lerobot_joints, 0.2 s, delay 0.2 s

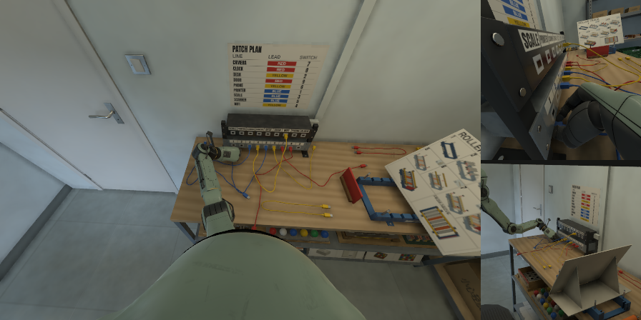R joints -21 33 61 -54 -82 139, 784 65 16, 69 -12 -72, -17 -99 0, 0, tips 21 42 148, 24 70 150, 8 52 85, -14 48 75. Torso joints 644. Base. Head 2 51. Camera 106 3 768, 63 3 -78, 4 -100 0
{"j1.pos": -21.2, "j2.pos": 32.6, "j3.pos": 60.6, "j4.pos": -54.0, "j5.pos": -82.2, "j6.pos": 138.8, "grip.pos": 0, "thumb_x.pos": 21.2, "thumb_y.pos": 42.3, "thumb_z.pos": 148.2, "index_x.pos": 23.8, "index_y.pos": 70.5, "index_z.pos": 149.9, "middle_x.pos": 8.3, "middle_y.pos": 52.3, "middle_z.pos": 84.6, "ring_x.pos": -13.5, "ring_y.pos": 48.3, "ring_z.pos": 74.8, "t1.pos": 643.7, "forward.pos": 0.0, "left.pos": 0.0, "turn_left.pos": 0.0, "pan.pos": 2.4, "tilt.pos": 51.0}

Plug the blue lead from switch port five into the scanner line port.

{"j1.pos": -22.4, "j2.pos": 29.1, "j3.pos": 67.5, "j4.pos": -53.8, "j5.pos": -85.2, "j6.pos": 136.5, "grip.pos": 0, "thumb_x.pos": 23.2, "thumb_y.pos": 71.5, "thumb_z.pos": 135.9, "index_x.pos": 27.5, "index_y.pos": 41.3, "index_z.pos": 136.8, "middle_x.pos": 8.4, "middle_y.pos": 52.3, "middle_z.pos": 78.6, "ring_x.pos": -13.5, "ring_y.pos": 49.5, "ring_z.pos": 70.3, "t1.pos": 643.6, "forward.pos": 0.2, "left.pos": 0.0, "turn_left.pos": 0.0, "pan.pos": 2.4, "tilt.pos": 51.0}
